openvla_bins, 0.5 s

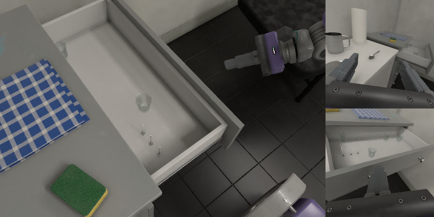R 175 -115 702, -92 20 33, -17 -98 11, 0. L 343 451 301, -92 -31 22, 38 -78 50, 94. Camera 725, 3 -49 -87

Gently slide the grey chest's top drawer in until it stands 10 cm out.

95 87 179 146 173 83 1 128 128 128 128 128 128 255
